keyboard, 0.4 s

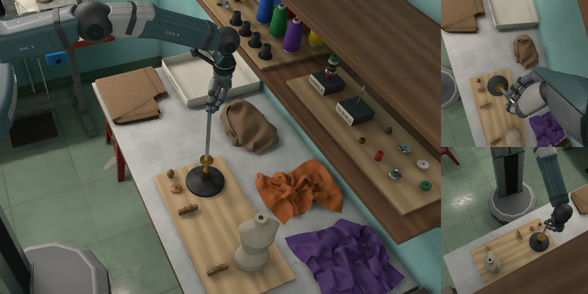R 33 940 1036, -32 80 -51, 43 60 67, 11, tips 14 31 124, 24 60 125, 6 53 125. Camera 1317, 5 73 68, 100 -7 0

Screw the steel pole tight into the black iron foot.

> a1 s1 e50 x11
